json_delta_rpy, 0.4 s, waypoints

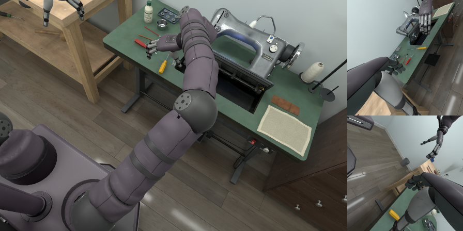R 664 -16 948, 20 12 -97, -33 94 4, 114, tips 15 -25 137, 21 110 140, 4 109 140, -13 110 136, -28 111 118. L 519 379 1024, 0 0 -100, -88 48 0, 114, tips 15 25 137, 21 -109 140, 4 -110 141, -13 -110 136, -28 -109 119. Camera 80 -315 1646, 47 16 -87, 53 -84 14

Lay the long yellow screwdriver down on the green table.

{"right": {"position": {"x": -24.9, "y": -14.8, "z": 16.9}, "rotation": {"roll": -0.1, "pitch": 0.6, "yaw": 0.1}, "thumb": {"thumb_x": 0.1, "thumb_y": 0.0, "thumb_z": 0.3}, "index": {"index_x": -0.1, "index_y": -0.4, "index_z": -0.2}, "middle": {"middle_x": 0.1, "middle_y": 0.0, "middle_z": -0.5}, "ring": {"ring_x": 0.1, "ring_y": -0.3, "ring_z": -0.2}, "little": {"little_x": -0.1, "little_y": 0.2, "little_z": 0.1}}, "left": {"position": {"x": 0.1, "y": 0.0, "z": 0.0}, "thumb": {"thumb_x": 0.0, "thumb_y": 0.1, "thumb_z": 0.6}, "index": {"index_x": 0.0, "index_y": -0.1, "index_z": 0.0}, "middle": {"middle_x": 0.0, "middle_y": -0.2, "middle_z": 0.0}, "ring": {"ring_x": 0.1, "ring_y": 0.4, "ring_z": -0.3}, "little": {"little_x": 0.0, "little_y": -1.8, "little_z": -1.0}}}
